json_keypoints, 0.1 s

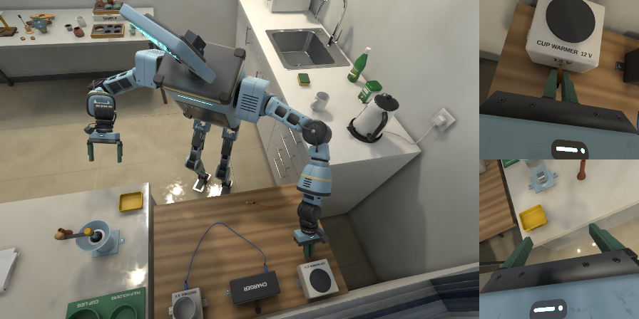R 498 -297 154, 68 20 -70, 29 -96 1, 110. L 576 669 36, 56 32 -77, 50 -87 1, 10. Base. Camera 889 389 1044, -55 -12 -82, -30 95 7
{"right": {"points": [415.9, -321.5, 237.6, 478.9, -235.0, 153.0, 517.1, -359.2, 154.2]}, "left": {"points": [509.2, 631.2, 128.1, 583.8, 656.0, 36.2, 568.5, 682.4, 36.0]}, "base": [0.0, 0.0, 0.000]}

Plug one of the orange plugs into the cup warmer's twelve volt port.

{"right": {"points": [417.0, -320.8, 237.4, 479.8, -234.3, 152.6, 518.1, -358.5, 153.9]}, "left": {"points": [519.3, 636.6, 128.5, 591.8, 666.5, 37.1, 581.7, 683.8, 36.9]}, "base": [-0.3, -0.2, 0.000]}
